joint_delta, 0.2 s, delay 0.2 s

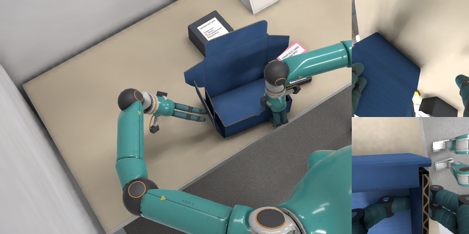R joints 77 42 -66 101 -103 89 82, 425 -77 805, -9 2 -100, -98 15 9, 0, tips 0 -7 127, 12 9 129, -12 8 128. L joints 79 58 -63 70 -57 71 50, 566 168 894, -6 -64 -76, 84 37 -39, 126, tips 0 75 145, 12 -74 146, -12 -73 147. Torso joints 452. Base. Camera -159 493 2315, 44 -18 -88, -52 -85 -9

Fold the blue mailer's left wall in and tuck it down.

R495496495491498495493500t500513491i500486494m500488493 L536484473510485510601500t500500500i500500500m500499500 B500500500
